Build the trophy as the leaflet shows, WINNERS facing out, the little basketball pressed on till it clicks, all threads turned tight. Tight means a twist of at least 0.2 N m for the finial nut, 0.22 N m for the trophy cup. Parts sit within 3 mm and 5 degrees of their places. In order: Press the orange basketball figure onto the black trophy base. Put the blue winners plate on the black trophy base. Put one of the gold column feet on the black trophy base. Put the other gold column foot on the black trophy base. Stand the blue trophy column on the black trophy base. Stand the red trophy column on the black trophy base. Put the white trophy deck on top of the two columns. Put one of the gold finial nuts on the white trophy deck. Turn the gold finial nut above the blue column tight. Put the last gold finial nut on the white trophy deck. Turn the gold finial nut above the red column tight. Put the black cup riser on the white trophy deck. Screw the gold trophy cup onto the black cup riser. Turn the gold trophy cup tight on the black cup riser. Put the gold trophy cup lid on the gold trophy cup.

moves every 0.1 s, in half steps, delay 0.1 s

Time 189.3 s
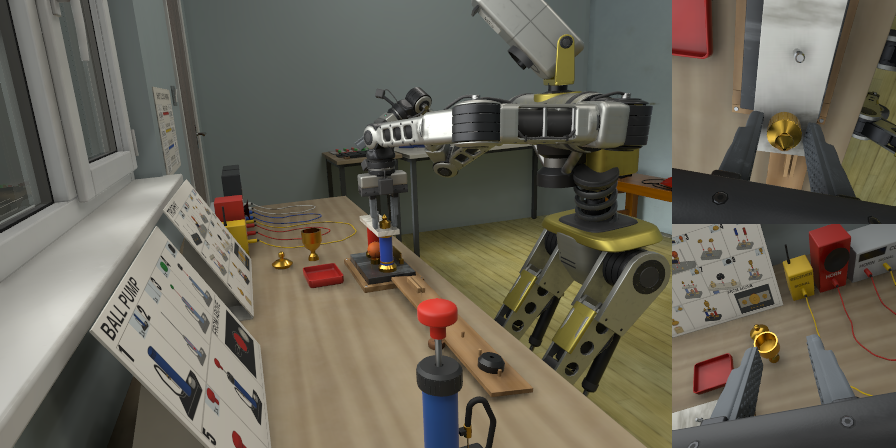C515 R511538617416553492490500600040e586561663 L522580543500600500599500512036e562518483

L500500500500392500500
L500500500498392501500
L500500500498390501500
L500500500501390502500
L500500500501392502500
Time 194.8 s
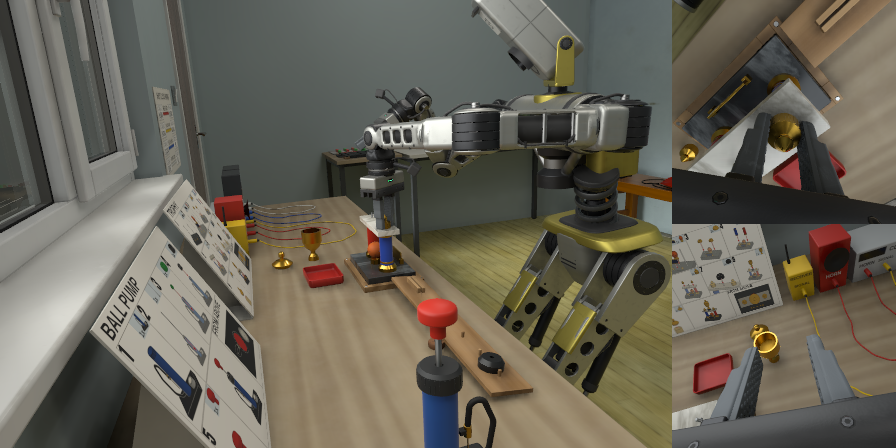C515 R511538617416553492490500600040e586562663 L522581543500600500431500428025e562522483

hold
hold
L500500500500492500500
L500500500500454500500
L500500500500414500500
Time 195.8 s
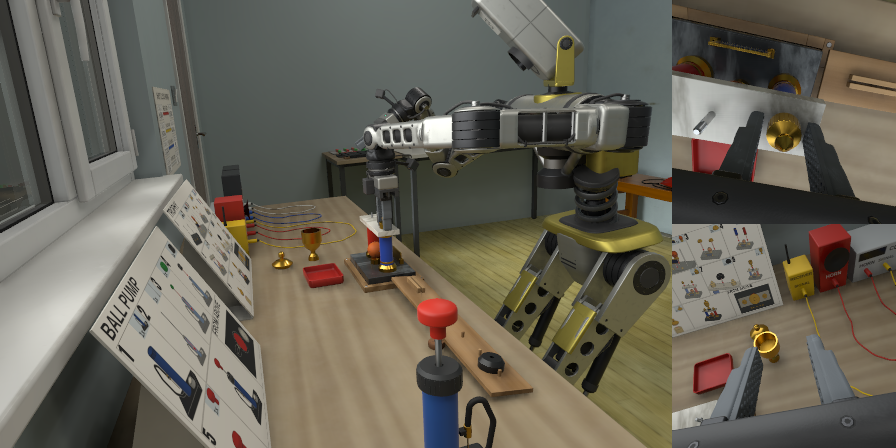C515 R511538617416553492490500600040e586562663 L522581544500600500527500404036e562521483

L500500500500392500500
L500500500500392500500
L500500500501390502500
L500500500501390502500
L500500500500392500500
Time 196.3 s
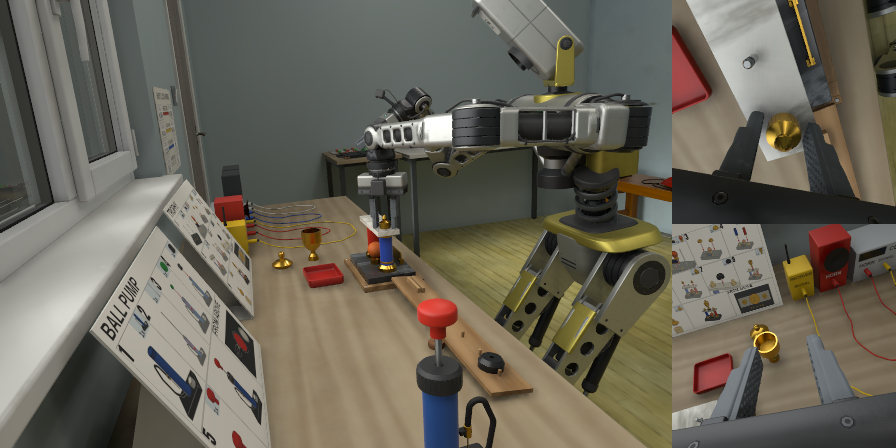C515 R511538617416553492490500600040e586562663 L522581543500600500596501473036e562520483

L500500500500392500500
L500500500500390500500
L500500500500390500500e501486502
L500500500500392500500
L500500500500392500500
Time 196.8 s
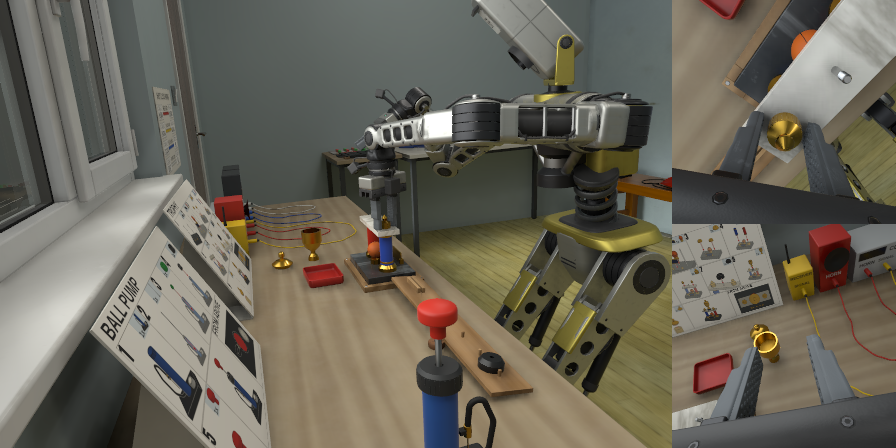C515 R511538617416553492490500600040e586561663 L522581543500600500574500567036e562518483

L500500500500390500500
L500498500500390500500
L500500500500392500500
L500500500500392500500
L500500500500390500500
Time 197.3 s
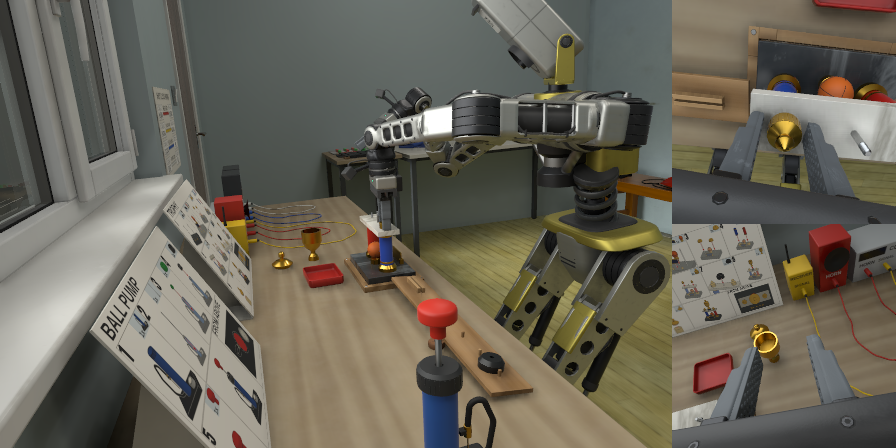C515 R511538617416553492490500600040e587561663 L522581543500600500482500598036e562516484

L500500500500390500500
L500500500500392500500
L500500500500392500500
L500500500500390500500
L500500500500390500500
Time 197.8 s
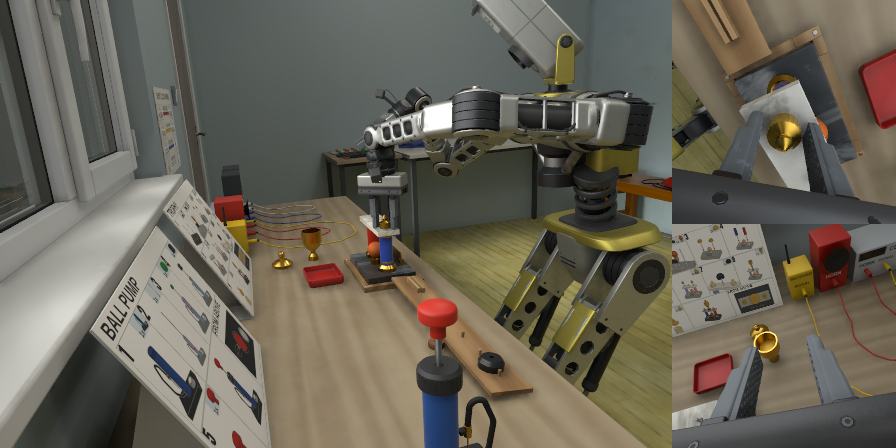C515 R511538617416553492490500600040e587561663 L522581543500600500407500537036e562514484

L500500500500398500500e502484506
L500500500500436500500
hold
hold
L500500500500500500464
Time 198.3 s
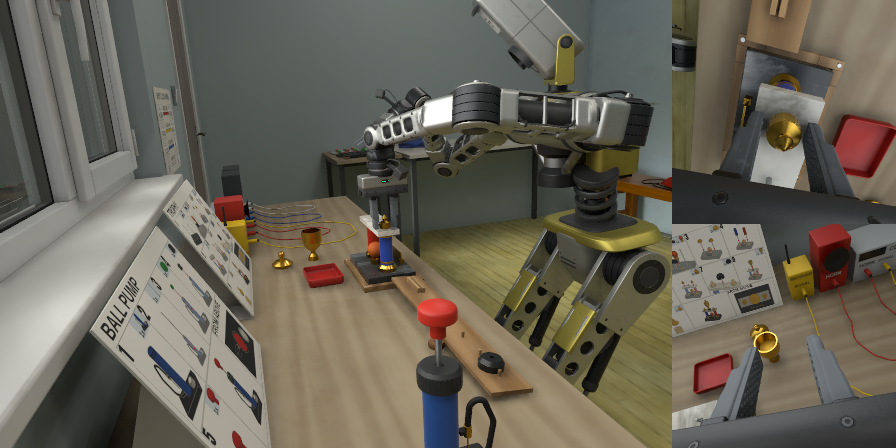C515 R511538617416553492490500600040e586561663 L522581543500600500402500478036e563512485

hold
hold
hold
L500500500500508500500
L500500500500544500500
L500500500500582500500
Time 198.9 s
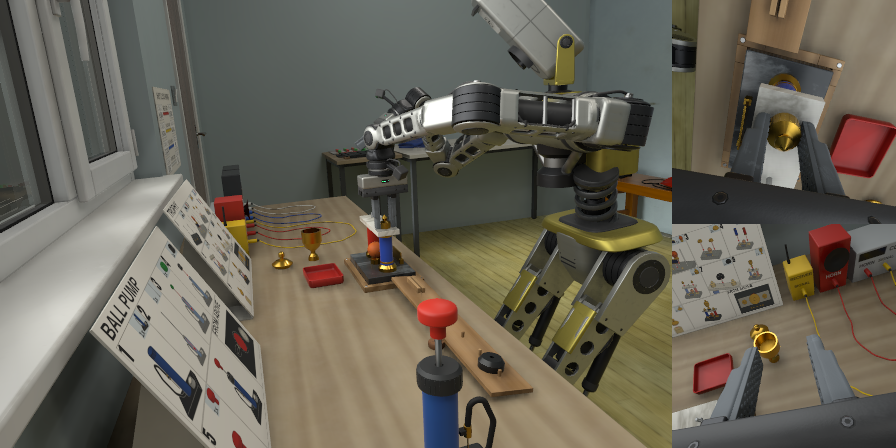C515 R511538617416553492490500600040e586561663 L522581543500600500402500480025e563512485

L500500500500598500500
L500500500500602500500
L500500500500604500500
L500500500500604500500
L500500500500604500500
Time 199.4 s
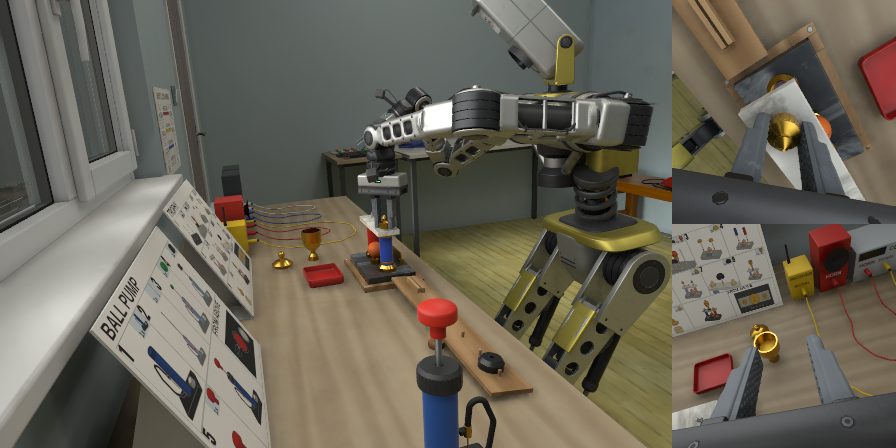C515 R511538617416553492490500600040e586561663 L522581543500600500416500554025e562514484

L500500500500604500500
L500500500500604500500
L500500500500602500500
L500500500500602500500
L500500500500604500500
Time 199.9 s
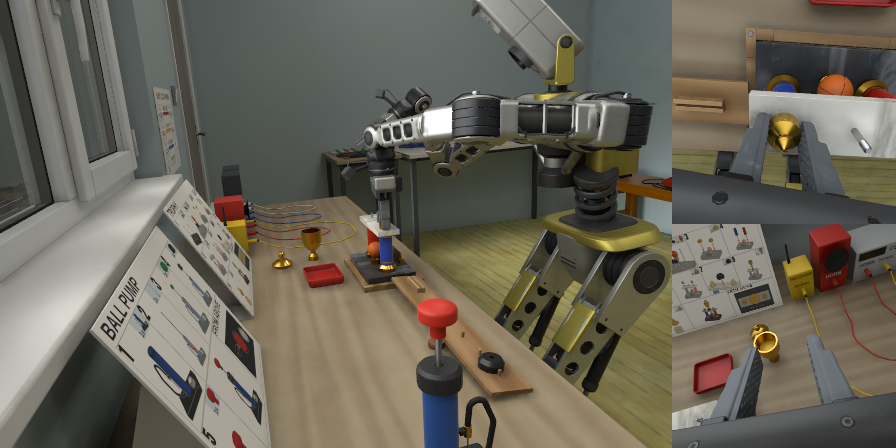C515 R511538617416553492490500600040e586561663 L522581544500600500497500600025e562517484

L500500500500604500500
L500500500500604500500
L500500500500604500500
L500500500500604500500
L500500500500606500500
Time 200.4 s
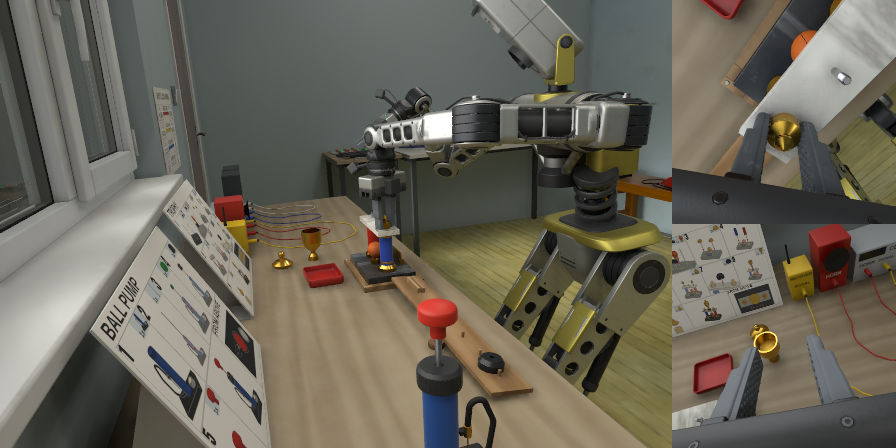C515 R511538617416553492490500600040e586561663 L522581544500600500580500560025e562519483

L500500500500606500500
L500500500500606500500
L500500500500600500500
L500500500500566500500
hold
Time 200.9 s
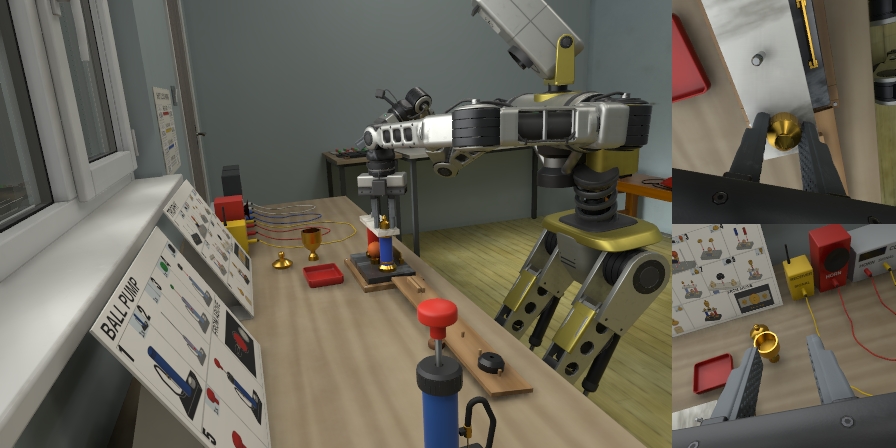C515 R511538617416553492490500600040e586561663 L522581543500600500593500463027e562520483

hold
L500500500500502500500
L500500500500506500500
L500500500500528500500
L500500500500552500500
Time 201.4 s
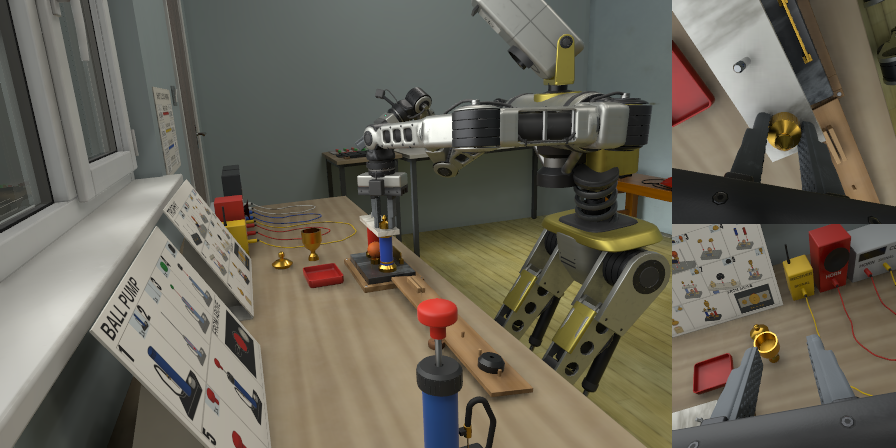C515 R511538617416553492490500600040e586561663 L522581543500600500588500453025e562521483

L500500500500562500500
L500500500500560500500
L500500500500540500500
L500500500500518500500
hold
